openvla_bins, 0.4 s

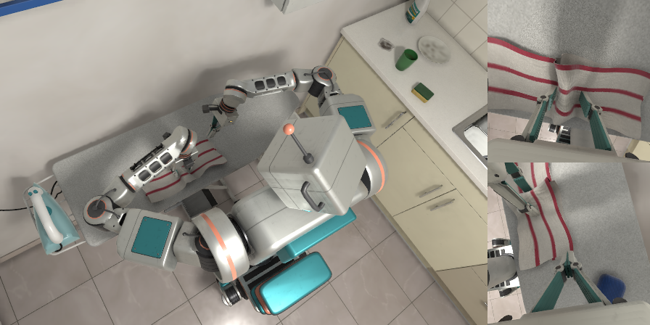R -138 -121 1360, -42 51 75, -51 -82 27, 0. L -250 29 1320, -18 40 90, 82 -45 36, 55. Camera 2141, 17 -40 -90

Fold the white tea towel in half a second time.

127 128 128 128 128 128 1 128 128 128 128 128 128 96
